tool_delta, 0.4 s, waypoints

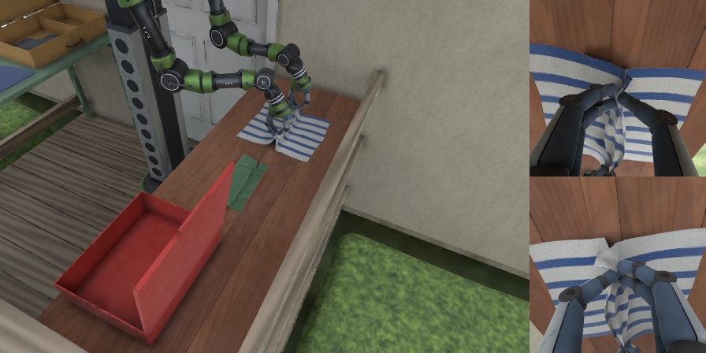R 82 913 1098, -2 100 1, -89 -2 46, 0, tips 0 -6 142, 12 8 144, -12 8 144. L 179 913 1286, -3 100 1, 91 3 -41, 0, tips 0 8 143, 12 -9 145, -12 -8 145. Base. Camera 973, 3 73 68, 100 -4 0

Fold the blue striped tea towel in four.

R500446402500500500500t500506497i500494498m500494498 L497553402500500491500t500492497i500508497m500507498
